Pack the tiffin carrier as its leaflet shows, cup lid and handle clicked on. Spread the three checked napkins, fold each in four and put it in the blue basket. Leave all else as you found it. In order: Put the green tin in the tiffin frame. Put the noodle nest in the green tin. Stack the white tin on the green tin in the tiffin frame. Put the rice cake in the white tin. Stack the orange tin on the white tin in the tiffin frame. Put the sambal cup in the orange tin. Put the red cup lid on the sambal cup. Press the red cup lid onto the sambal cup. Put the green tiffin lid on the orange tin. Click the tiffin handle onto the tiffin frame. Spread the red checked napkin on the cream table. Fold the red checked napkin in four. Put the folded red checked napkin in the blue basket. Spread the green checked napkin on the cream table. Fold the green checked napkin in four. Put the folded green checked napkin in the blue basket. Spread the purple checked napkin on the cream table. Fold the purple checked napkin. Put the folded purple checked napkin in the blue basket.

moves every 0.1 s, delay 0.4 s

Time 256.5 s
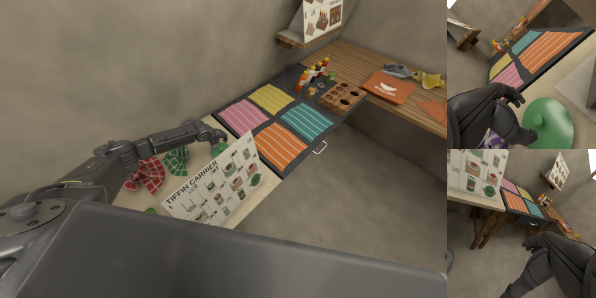C558 R593638219500600500518500598080t513490603i518589604m503590605r489590602l476588586e613525199 L492666362500600499427500432050t513492604i520430605m506429605r492466556l482467550e418597304 E510558

hold
hold
hold
L498500500
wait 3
L499502499
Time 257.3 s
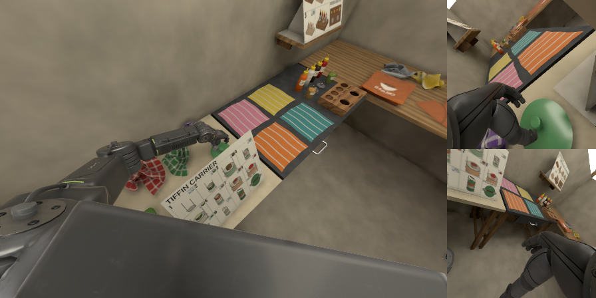C558 R593638219500600500518500598080t513490603i518589604m503590605r489590602l476588586e613525199 L492666362500600500427500432050t513492604i520430605m506429605r492466556l482467550e419598304 E510558

L499505499
L500510499
L500513499
L500516499501500500500
L499517499
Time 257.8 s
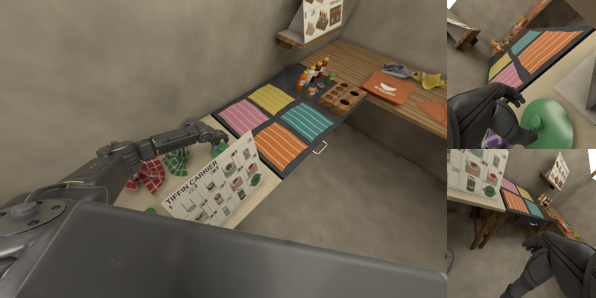C558 R593638219500600500518500598080t513490603i518589604m503590605r489590602l476588586e613525199 L492666363500600500427500432050t513492604i520430605m506429605r492466556l482467550e419598304 E510558

L499517499
L500516499
L500513499
L499511499
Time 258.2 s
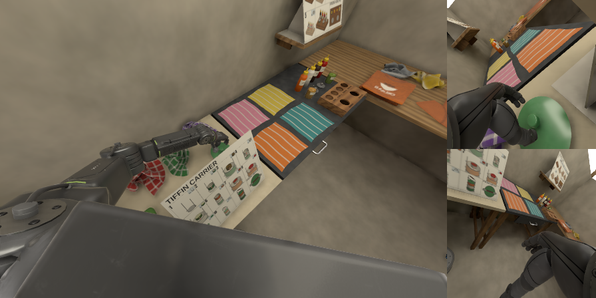C558 R593638219500600500518500598080t513490603i518589604m503590605r489590602l476588586e613525199 L492671363500600500427500432050t513492604i520430605m506429605r492466556l482467550e421600303 E510558

hold
L499503499
hold
hold
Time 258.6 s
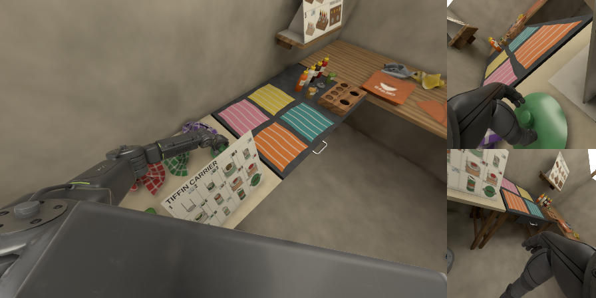C558 R593638219500600500518500598080t513490603i518589604m503590605r489590602l476588586e613525199 L492676362500600500427500432050t513492604i520430605m506429605r492466556l482467550e424601303 E510558

hold
Lt500494500i500505500m500505500
hold
Li500505500m500505500
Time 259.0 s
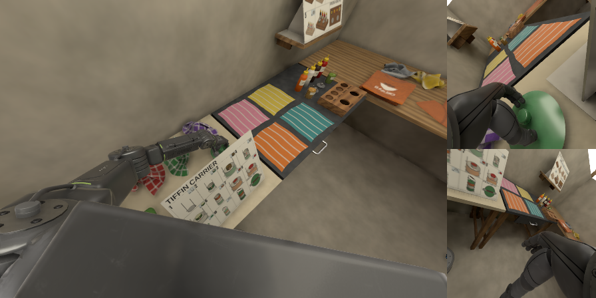C558 R593638219500600500518500598080t513490603i518589604m503590605r489590602l476588586e613525199 L492678362500600500427500432050t513492604i520430605m506429605r492466556l482467550e424602302 E510558

Lt500496500i500505500m500505500
Lt500496500i500505500m500505500
Li500505500m500505500
Lt499497500i500505500m500505500
Lt499496500i500505500m500505500
